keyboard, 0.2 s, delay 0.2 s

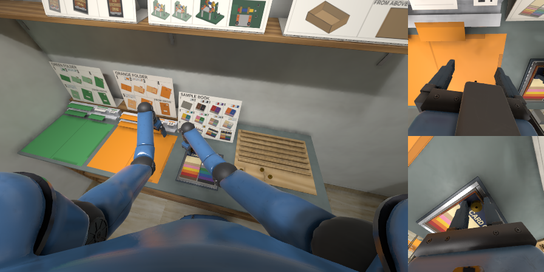R -85 786 449, 0 100 0, 61 0 79, 36. L -305 721 549, 1 100 8, 91 2 -41, 94. Base. Camera 832, 0 81 58, 100 0 0

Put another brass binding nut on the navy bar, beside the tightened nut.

R> d1 r15 q5
